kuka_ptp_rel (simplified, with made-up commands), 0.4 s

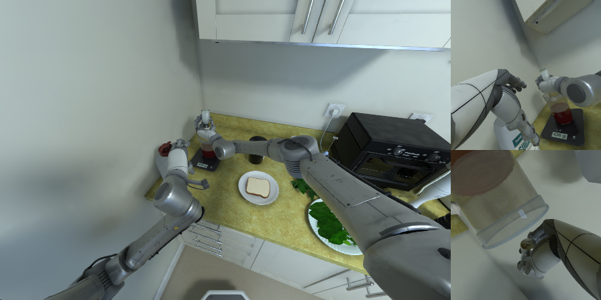R joints 76 16 -99 45 -70 -41 60, 862 106 238, 94 -2 35, 8 99 -14, 20, tips 15 30 133, 25 60 135, 8 71 135, -11 71 131. L joints 15 22 -42 131 -40 -78 69, 576 145 227, 71 -6 -71, -69 -28 -67, 104, tips 9 10 133, 25 -112 135, 6 -113 135, -11 -113 131. Torso joints 858. Base. Head 0 41. Camera 141 1 654, 75 0 -66, 0 -100 0

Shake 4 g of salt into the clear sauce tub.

R: PTP_REL {A1 0.01, A2 -0.03, A3 -0.02, A4 -0.06, A5 -0.01, A6 0.01, A7 0.04}
R: GRIP(4.9)
R: SET_index({index_x 0.1, index_y 1.0, index_z -0.1})
